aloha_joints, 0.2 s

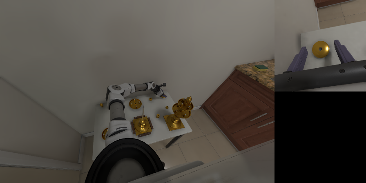R joints -8 80 113 72 56 26 49, 762 -424 51, 3 -71 -70, -100 -4 0, 66. Torso joints 678. Base. Head -14 48. Camera 246 -19 748, 65 -16 -74, -25 -97 0
[-0.145, 1.394, 1.977, 1.255, 0.983, 0.453, 0.853, 0.60, 0.678, 0.000, 0.000, 0.000, -0.249, 0.838]

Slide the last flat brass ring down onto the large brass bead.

[-0.138, 1.386, 1.974, 1.241, 0.983, 0.454, 0.859, 0.60, 0.678, 0.000, 0.000, 0.000, -0.250, 0.839]
